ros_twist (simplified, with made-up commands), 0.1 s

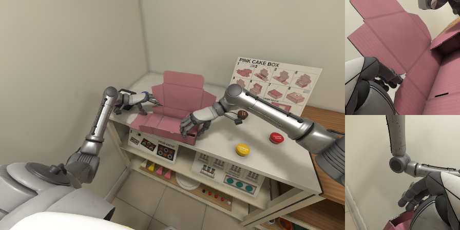R 519 116 945, -21 27 -94, -57 75 34, 64, tips 12 10 134, 25 90 136, 6 91 135, -11 92 131. L 633 395 909, 37 -42 -83, -52 65 -56, 101, tips 9 5 134, 24 -111 135, 7 -113 136, -11 -113 131. Base. Head 25 43. Camera 127 35 1434, 66 30 -69, 42 -91 0

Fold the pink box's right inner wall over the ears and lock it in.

right_twist: {linear: {x: 0.042, y: 0.002, z: -0.009}, angular: {x: 0.00, y: -0.05, z: -0.62}}
right_gripper: {position: 0.062}
right_thumb: {thumb_x: 0.000, thumb_y: 0.000, thumb_z: 0.000}
right_index: {index_x: 0.000, index_y: 0.000, index_z: 0.000}
right_middle: {middle_x: 0.000, middle_y: 0.000, middle_z: 0.000}
right_ring: {ring_x: -0.001, ring_y: -0.027, ring_z: 0.000}
left_twist: {linear: {x: 0.000, y: 0.000, z: 0.000}, angular: {x: 0.00, y: 0.00, z: 0.00}}
left_gripper: {position: 0.102}
left_thumb: {thumb_x: 0.000, thumb_y: 0.000, thumb_z: 0.000}
left_index: {index_x: 0.000, index_y: 0.000, index_z: 0.000}
left_middle: {middle_x: 0.000, middle_y: 0.000, middle_z: 0.000}
left_ring: {ring_x: 0.000, ring_y: 0.000, ring_z: 0.000}
cmd_vel: {linear: {x: 0.000, y: 0.000}, angular: {z: 0.00}}
head: {pan: 0.00, tilt: 0.00}
